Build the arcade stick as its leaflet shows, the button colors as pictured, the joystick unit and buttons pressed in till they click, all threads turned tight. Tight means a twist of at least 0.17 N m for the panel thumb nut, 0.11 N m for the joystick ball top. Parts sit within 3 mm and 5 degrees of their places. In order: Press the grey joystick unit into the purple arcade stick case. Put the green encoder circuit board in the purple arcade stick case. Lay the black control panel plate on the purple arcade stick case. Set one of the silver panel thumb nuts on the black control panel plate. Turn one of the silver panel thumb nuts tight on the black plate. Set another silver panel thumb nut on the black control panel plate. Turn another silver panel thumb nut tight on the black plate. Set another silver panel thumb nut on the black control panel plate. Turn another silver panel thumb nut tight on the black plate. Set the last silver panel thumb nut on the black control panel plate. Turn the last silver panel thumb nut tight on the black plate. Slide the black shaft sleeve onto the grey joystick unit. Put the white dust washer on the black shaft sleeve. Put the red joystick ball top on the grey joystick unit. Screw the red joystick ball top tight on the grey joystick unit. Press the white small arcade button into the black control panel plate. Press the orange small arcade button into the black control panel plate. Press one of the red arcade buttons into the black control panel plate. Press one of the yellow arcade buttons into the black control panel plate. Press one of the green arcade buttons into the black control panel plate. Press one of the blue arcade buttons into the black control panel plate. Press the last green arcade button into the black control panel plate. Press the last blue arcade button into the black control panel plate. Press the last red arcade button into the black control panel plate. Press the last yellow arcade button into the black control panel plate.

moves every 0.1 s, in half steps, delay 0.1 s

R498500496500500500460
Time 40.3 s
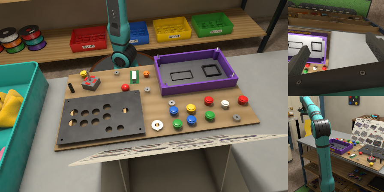C548 R581570463500600500590500544110

R490504493500502500460
R478508488500504500460
R457514479500510500500
R438518470500514500500
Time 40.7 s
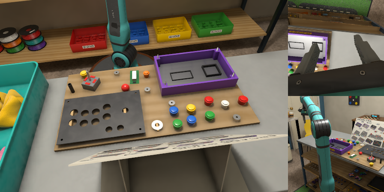C548 R578571462500600500591500542069

R415524460500516500500
R397532452500516500500
R382538446500518500500
R374540442500518500500
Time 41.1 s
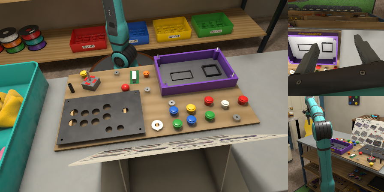C548 R564576456500600500594500534069

R372542442500518500500
R370542440500518500500
R369542439499518501500
R369542439499518501500
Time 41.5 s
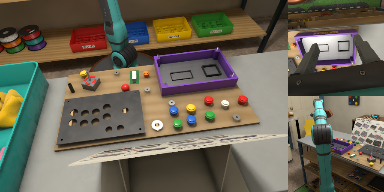C548 R544582447501600501597499524069

R369542439499518501500
R369542439499518501500
R369542439499518501500
R369542439499518501500
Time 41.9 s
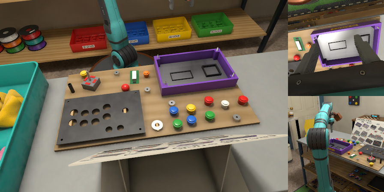C548 R526588439501600500599499516069

R369544439500516503500
R367544440500516503500
R369544439499518501500
R369544439499518501500
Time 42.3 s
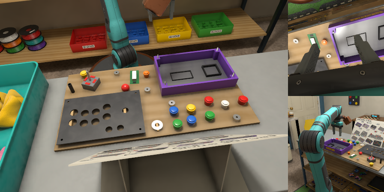C548 R503595429501600501600499505069

R369544439499518501500
R367546440500518503500
R369546439497518503500
R369546439499518504500
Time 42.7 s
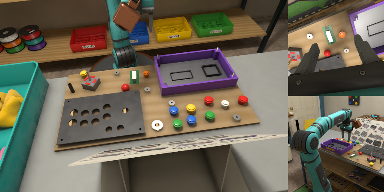C548 R482602420501600501600499495069

R369546439499518501500
R369548439500518503500
R369548439500516503500
R370550440500516503500
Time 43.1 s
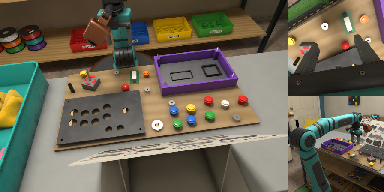C548 R465608412501600500599499486069

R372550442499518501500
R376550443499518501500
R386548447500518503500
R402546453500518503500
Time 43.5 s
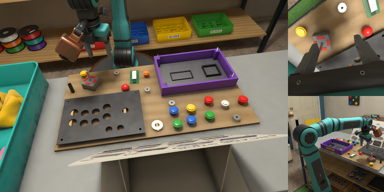C548 R445616404501600500597499477069

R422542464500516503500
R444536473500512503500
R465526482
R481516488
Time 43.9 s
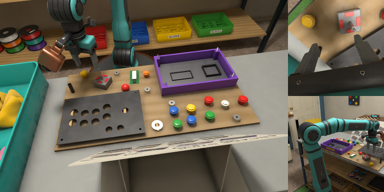C548 R433622398501600500595500469069

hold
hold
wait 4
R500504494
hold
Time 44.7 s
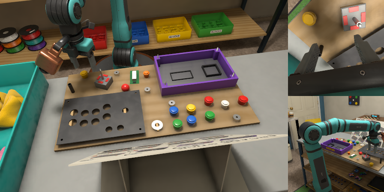C548 R432623398500600500595500468069

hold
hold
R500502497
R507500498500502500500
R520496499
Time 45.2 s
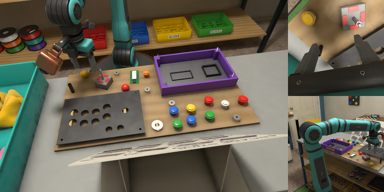C548 R432623398500600500595500468069

R537494501500504500500
R550492502500506500500
R554496503
R554500503500506500500
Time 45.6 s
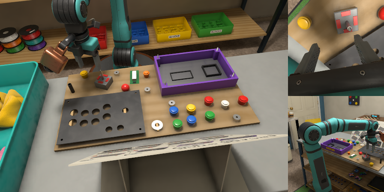C548 R438622398500600500594500466069

R544506502
R531512502500504497500
hold
R507508498
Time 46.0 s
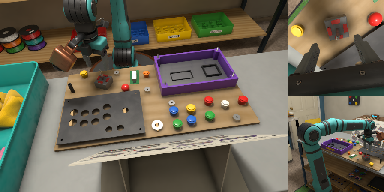C548 R444623399500600500593500464069

R503504497500500500500
hold
hold
hold
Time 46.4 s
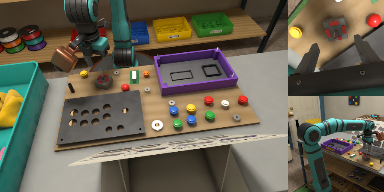C548 R445623399500600500593500464069

R500518497
R500536497
R500560497
R497576497
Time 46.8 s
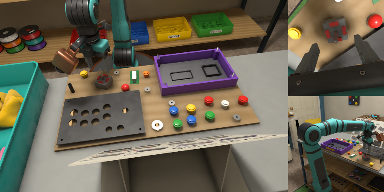C548 R445627399500600500593500464069

R499584499
R499584499
R500572497
R500556497
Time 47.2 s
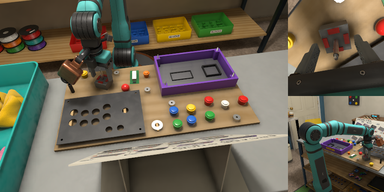C548 R445640399500600500593500464069

R499536499
hold
hold
hold
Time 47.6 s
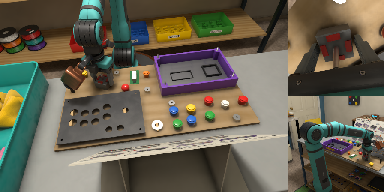C548 R445644399500600500593500464069

R500502497
hold
R500502497500500500474
hold
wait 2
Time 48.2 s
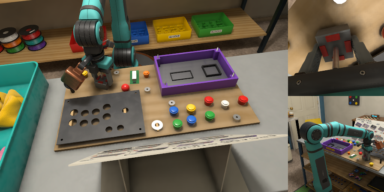C548 R445644399500600500593500464056

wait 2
R500486497
R504470498500498500500
R520446499500494500500
R540432501500490500500
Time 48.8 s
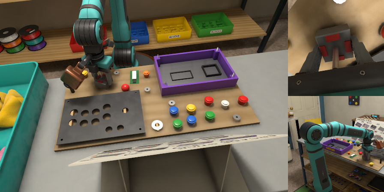C548 R445642399500600500593500464055

R570428504500488500500
R598432509501486499500
R621444510501484499500
R636456511501484499500
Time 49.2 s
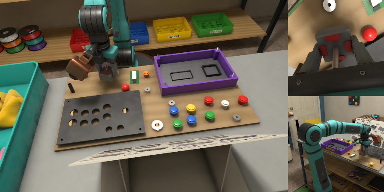C548 R457631400499600499595500470055

R645468511501484499500
R649478512501484499500
R651486513501484499500
R651492513501486499500
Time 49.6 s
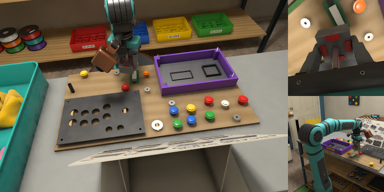C548 R479625402499600500598501479055

R651498513500486497500
R652502512500486497500
R653506513500484497500
R653512513503484497500
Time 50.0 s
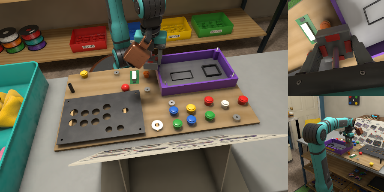C548 R500624404499600499599501486055

R653514513503484497500
R652518512501484499500
R651522513501484499500
R649526512501484499500
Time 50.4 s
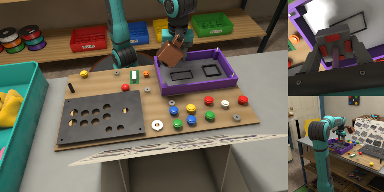C548 R527626406499600500600501496055

R645532514501486499500
R639536511500486497500
R624542510500486497500
R604542508500484497500
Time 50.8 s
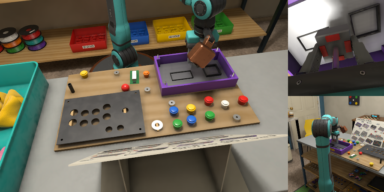C548 R549631409499600500600501504055

R574540505501486499500
R547538502501490499500
R524528500
hold
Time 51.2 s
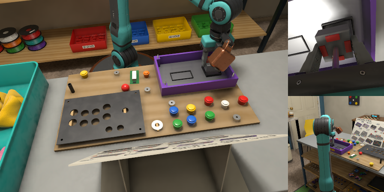C548 R561637410500600500599500511055

hold
hold
hold
R500510497
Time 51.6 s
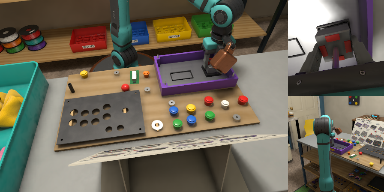C548 R562638410500600500599500511055

R501518496
R501526496
R500530497
R500530497
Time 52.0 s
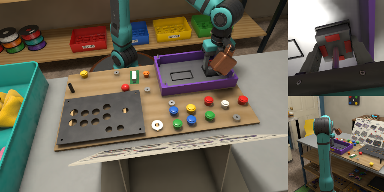C548 R562641410500600500599500511055

R500528497
R500528497
R500526497
R500514497
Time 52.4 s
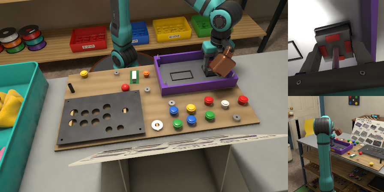C548 R562642410500600500599500511055

R500504497
R500498497
R500494497
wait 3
R500494497500500500510
R500494497500500500509
hold
hold
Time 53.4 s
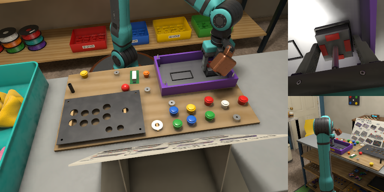C548 R562641410500600500599500512064

hold
hold
R498488496
R498470496
R499444499
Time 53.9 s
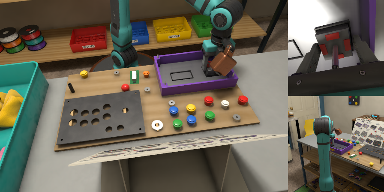C548 R562639410500600500599500511064

R499424499
R499410499
R497404497500498500500
R487410496501490501500
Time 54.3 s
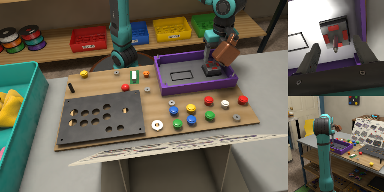C548 R562626410500600499599500512064

R473424497501480501500
R446442497501464501500
R416460496501452499500
R389480496501444499500
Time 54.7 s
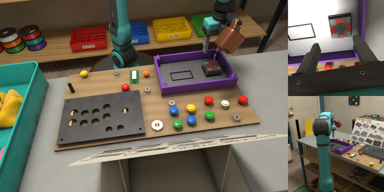C548 R555616410500600500596500527064

R371496496500442500500
R361510495500440500500
R357518496500440500500
R357528496500440500500
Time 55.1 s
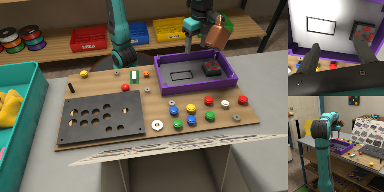C548 R534616409501600500582499557064

R357532496500440500500
R358538495499440501500
R358542495499440501500
R360546496500440503500
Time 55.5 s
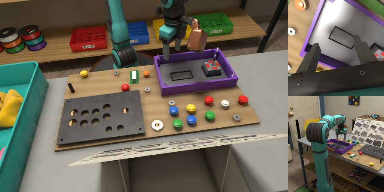C548 R512621409501600500560500580064

R361548497500440503500
R367552497501440501500
R374552495500440500500
R389552496500440500500
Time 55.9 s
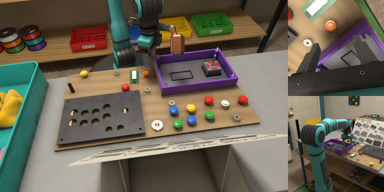C548 R493627409501600500534500594064

R408550497499442501500
R433544496499450501500
R455536496500462503500
R474524495500476503500
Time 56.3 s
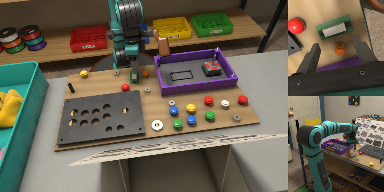C548 R479635409501600500502500600064

hold
hold
R499504499
hold
hold
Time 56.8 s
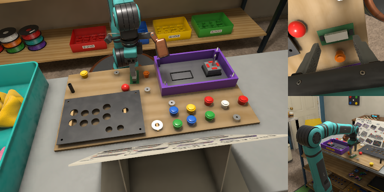C548 R477637409500600500497500600064

R500514497
R500526497
R500540497
R500548497
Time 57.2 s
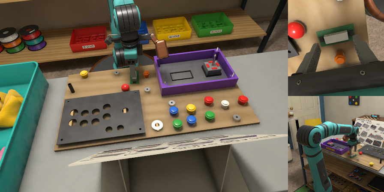C548 R477640409500600500497500600064

R499546499
R499536499
R499524499
hold
